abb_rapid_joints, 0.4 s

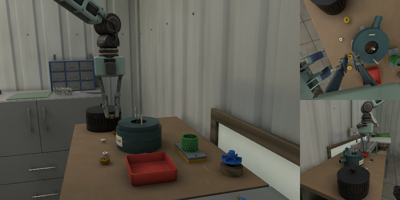R joints -6 21 20 101 -8 60 -60, 467 183 132, 0 0 -100, 100 0 0, 19. Torso joints 278. Camera 409 -653 326, 22 96 -19, 97 -23 -2
MoveAbsJ [-6.5,20.9,20.1,100.5,-8.1,59.9,-60.4], vmax, fine, tool0;
g_MoveTo 19.1;
Set_torso [278.1];

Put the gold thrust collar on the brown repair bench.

MoveAbsJ [-8.1,20.4,20.1,115.0,-9.5,46.0,-56.6], vmax, fine, tool0;
g_MoveTo 14.4;
